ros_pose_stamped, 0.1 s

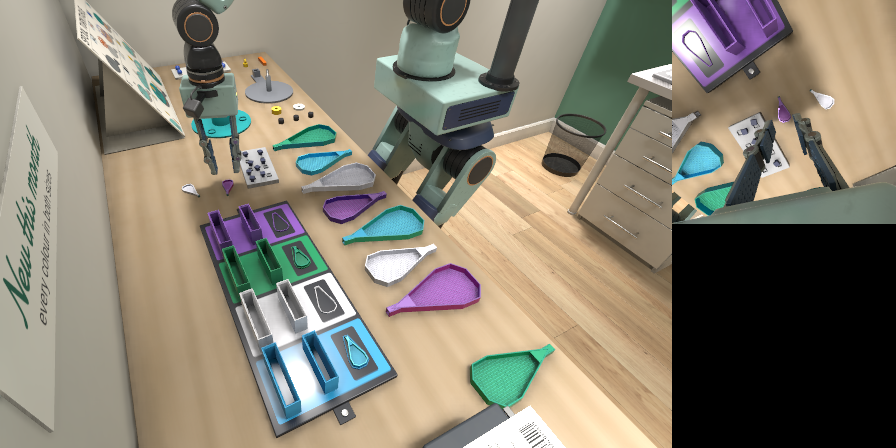R 537 7 59, -1 0 -100, 95 -30 0, 34. Base. Camera 658 733 543, -35 -64 -68, -89 46 3
pose: {position: {x: 0.5374, y: 0.0066, z: 0.0594}, orientation: {x: -0.806, y: -0.592, z: 0.002, w: 0.001}}
gripper: {position: 0.0340}
base: {forward: 0.0000, left: 0.0000, turn_left: 0.000}

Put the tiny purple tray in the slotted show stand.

pose: {position: {x: 0.5379, y: 0.0066, z: 0.0479}, orientation: {x: -0.806, y: -0.592, z: 0.005, w: -0.002}}
base: {forward: -0.0002, left: 0.0000, turn_left: 0.000}
